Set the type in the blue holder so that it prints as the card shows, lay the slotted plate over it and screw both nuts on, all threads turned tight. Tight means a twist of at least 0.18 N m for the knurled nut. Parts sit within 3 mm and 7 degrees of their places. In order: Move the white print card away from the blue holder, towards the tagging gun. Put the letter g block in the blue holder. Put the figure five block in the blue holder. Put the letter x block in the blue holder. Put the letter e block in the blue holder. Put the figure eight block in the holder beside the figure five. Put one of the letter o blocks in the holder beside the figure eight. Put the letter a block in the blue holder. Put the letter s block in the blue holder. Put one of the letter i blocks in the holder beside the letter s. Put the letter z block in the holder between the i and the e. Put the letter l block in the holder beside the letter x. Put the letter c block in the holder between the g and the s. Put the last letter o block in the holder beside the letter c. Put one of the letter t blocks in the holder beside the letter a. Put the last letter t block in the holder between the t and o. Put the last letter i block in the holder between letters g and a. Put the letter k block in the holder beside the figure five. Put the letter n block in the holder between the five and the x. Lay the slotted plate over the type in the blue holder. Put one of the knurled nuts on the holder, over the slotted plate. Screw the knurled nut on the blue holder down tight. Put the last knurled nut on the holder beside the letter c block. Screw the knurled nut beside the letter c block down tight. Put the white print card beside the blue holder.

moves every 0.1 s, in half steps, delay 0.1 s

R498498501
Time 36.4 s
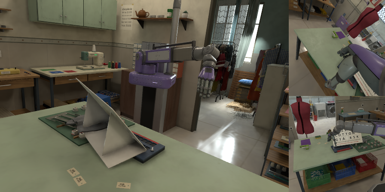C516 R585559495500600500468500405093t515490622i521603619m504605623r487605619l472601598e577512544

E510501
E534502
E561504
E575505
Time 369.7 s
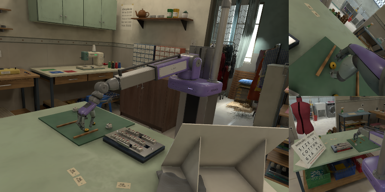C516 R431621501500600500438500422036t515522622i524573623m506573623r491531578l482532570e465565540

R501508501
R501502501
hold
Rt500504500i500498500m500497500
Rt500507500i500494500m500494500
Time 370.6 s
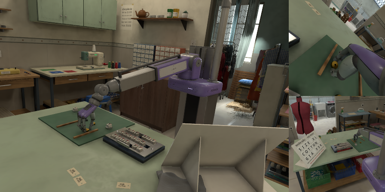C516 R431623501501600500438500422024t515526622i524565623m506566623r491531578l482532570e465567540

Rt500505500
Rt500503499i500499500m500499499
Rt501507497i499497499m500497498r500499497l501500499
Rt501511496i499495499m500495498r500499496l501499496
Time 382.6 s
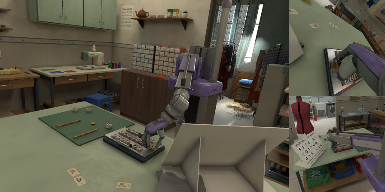C516 R519617455500600501405500470027t515525622i524566623m506569623r492529564l483531556e551561488

R500498503499392499500t499499500i500503500r500500503l500500503
R499498504497396500500t500501500i500503500r499501507l500499506
R497498503497398500500i500503500r499501505l500501507
R497496503497400497500l500500507
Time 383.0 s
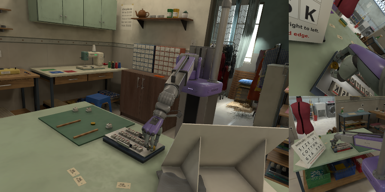C516 R519617456499600501452501412030t515524621i524569623m506570623r492529569l482530561e540561503

R499496501497394497500r500501503l500502508
R499496501497390497500r500501503
R499496501499390496500r500501503l500502505
R500496500500388497500r500501503
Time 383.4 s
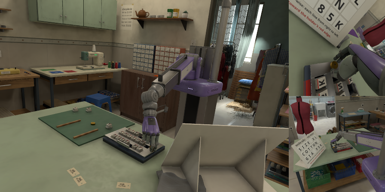C516 R519617456499600501525501403030t515525621i524570623m506570623r492531574l482532568e523561504

R500496500500388497500
R499496501500388497500r500500502
R499496501500394497500l501500501
R499496501501406496500t500499501
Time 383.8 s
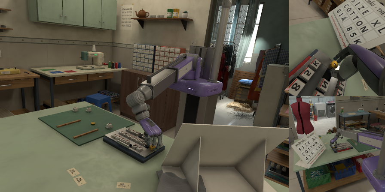C516 R519617456498600500586501450030t515525621i524570623m506570623r492532577l481532570e507562491

R500498503501432496500t500503501i500496500m501496500
R500498506501462499500t500504500i500495500m501495500
R502498507501486499500t500505500i500495500m500495500
R501498504501502499500t500505499i500498500m500498500
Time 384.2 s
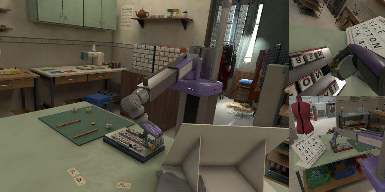C516 R519617456499600500599501488024t515528622i524567623m507566623r492531578l482532570e503562478

R500498503501528499500t502515495i499493498m499493497r500499497l501500498
R499498501500556500500t502520492i498490497m499491496r500499496l502499496
R500498503499582501500t502516494i499492498m500493497r500499496
R500496503499600501500t503519493i498489498m500492497r500499496l502499496
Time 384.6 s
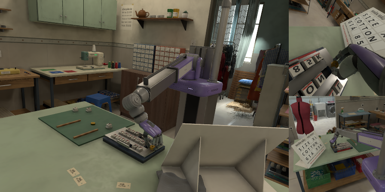C516 R519617456500600501593501462017t515532621i524565623m506563622r492531575l482531568e504562483

R500496503497608500500t503524489i498486496m500489495r500499496l501499496
R501496501497610500500t504525489i498485496r500499496l501499496
R501496501499612501500t503524490i498485496m499489496r500499496l501500496
R501496501499612501500t504523491i498487497m500490497r500499496l501500496
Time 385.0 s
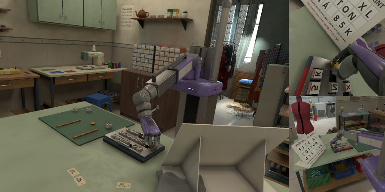C516 R519617456500600501540501408016t514532621i524564623m506562622r492529571l483530563e514562500

R501496501499610501500t503521492i498488497m500492497r500499496
R501496501497604503500t503518494i498491498m500494498r500499496l501500497
R501498501497600503500t503510497i498494499m500497499r499500496
R501498501500600503500t503508498i498496499m500498500
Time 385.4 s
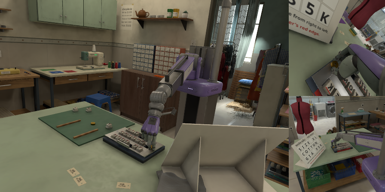C516 R519617456501600500465501406017t514532622i524564623m506563622r493528566l483530558e532561506

R500498500500602503500t502504499i499497499m501500500l500501500
R500498500500606503500t502503499i499497499r500501499l500501502
R500498500500610503500r500501502l500501504
R500498500503612503500t503506498m499498499l501500505
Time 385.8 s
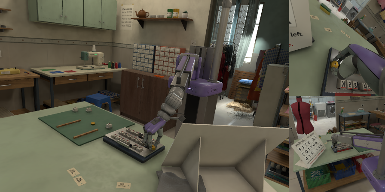C516 R519617456501600499411501455019t514530622i524565623m507564623r492529565l483531558e547562498

R499496499503610503500t503511497i499495499m499496499l501500503
R499496499501612501500t504516495i499492499m499494498r500500497l501500500
R500498500501608501500t504518493i499492498l501500498
R499498501503600500500t505516494r500500496l501500497
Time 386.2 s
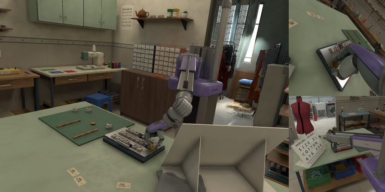C516 R520617456500600498405501532018t513531622i523564623m506562622r492529567l483531560e552562479

R497496500504580499500t505513496i499494499m500496499r499500496
R497496500503552500500t505512497i499494499m500497499
R497496500503524500500
Rt505510497i500496499m500498499r500500498
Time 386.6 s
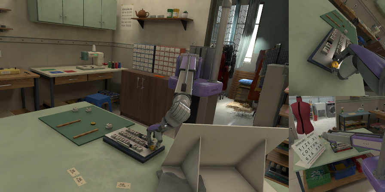C516 R520617456499600499431500573018t513531622i523564623m506563623r492529564l483531557e547562464

R499498501501502499500t505507498i500498499m500499499
Rt505505499i500499500m500500499r500500499l501500502
Rt504504499m500501500r499500502l501500504
R497496500t503503499r499500503l500500505
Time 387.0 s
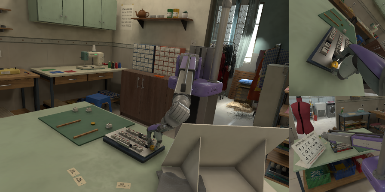C516 R520617456500600500433500574019t514530622i523564623m506563622r492529564l483531557e547562463

R497498500500496500500t501502499i500499500r500500501l500500501
R499498501500490500500t500501500i501500500m500499500r500500497l500500498
R499498501500468500500t500501500i500501500m500500499
R499498501500440500500t501500500m500501500
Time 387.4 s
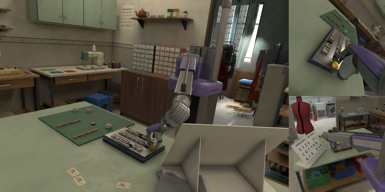C516 R519617456500600500429500570021t514529622i524564623m506564623r492529566l482530558e547562463

R500498503500416500500t500499500i499502500r500500499
R500496503500400500500t500498500i500503500m500502500
R501496504499390501500t500495500i500506500m500505500r500500502l501500502
R500498506499388501500t500496499m500504500r500500503l500500506
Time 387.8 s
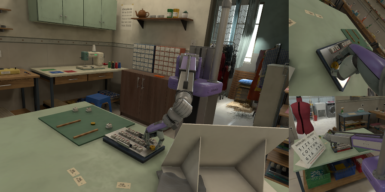C516 R519617456501600501401500515025t514527622i523567623m506566622r492529565l482530557e552562477

R501498504497388500500t500498499i500503499r499502509l501500507
R500498503497388500500t500501500l500501508
R499496504497392500500m500501500r499501506l500501505
R499496504497398500500i500499500r500501504
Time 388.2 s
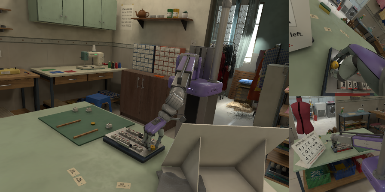C516 R520617456500600501420501439031t514524622i523571623m506569623r491531574l482531565e548562497

R499496501499400499500l500501502
R499498501499400499500r500501502l500501502
R499498501497396497500l500501504
R499496501497392497500r500500501
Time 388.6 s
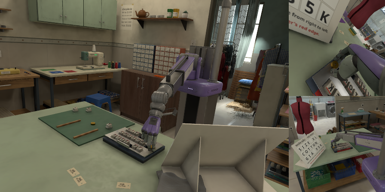C516 R520617456499600501480501402030t515525622i523570623m506570623r491531577l482532568e534561506

R499496501499390496500
R499496501499390496500
R499496501500388497500
R500496500500388497500
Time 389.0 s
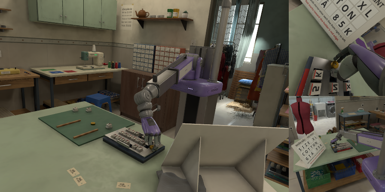C516 R519617456499600500555501417030t515525622i523570623m506570623r491532578l482532570e516562501

R499498501501394496500
R499498501501404496500
R499496501501422499500t500503500i500499500m500498500
R500496503501452499500t500505500i500497500m500496500
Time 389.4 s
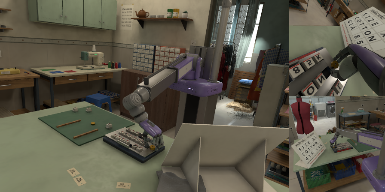C516 R519617456499600499597500474030t515525622i523570623m506570623r491532578l482532570e504562484

R500496503501478499500t500505500m500496500
R501498501501498499500t500504500i500497500m500496500
R501498501501518499500i500497500m500497500
R500498503500548500500t500502499i501500500m501500500
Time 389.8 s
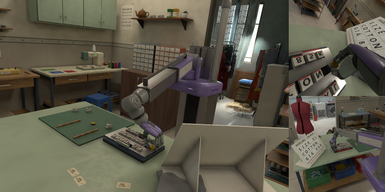C516 R519617456500600500599500487021t515529622i523566623m506565623r491532578l482532570e503562478

R500498503500576500500t501511496i500497499m500497498r500499497l501500499
R500498503500596500500t503518493i499494498m500493497r500499496l501499496
R500496503500608500500t504523491i498490498m499488496r500499496l502499496
R503496503497610500500t505528487i498487496m499486494r500499496l502499496
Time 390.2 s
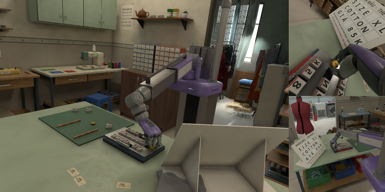C516 R519618456500600501577501436018t514532621i524565622m506565622r492531576l482531568e506562490

R503496503497612500500t505530486i498485496m499486494r500499496l502500496
R503496503499614501500t505528487i498487496m500489495r500499496l501499496
R501496501499610501500t506526489i498489497m500490496r500499496l501499496
R501496501497606503500t505523490i497490497m500492496r500499496l500500497
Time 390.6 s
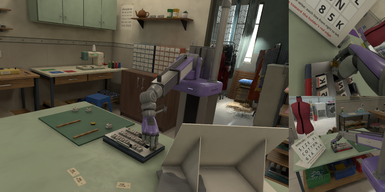C516 R519618456501600501507501400016t513532621i524564622m506563622r492530572l484530562e522562504

R503496500497602503500t505520492i498492498m500493497r500499496l500500497
R501496499500600503500t504517494i498494499m500495498r500499496
R501496499500600503500t504514495m500496499r500499496l500501498
R500496497500606503500t504513496i499494499r500500496
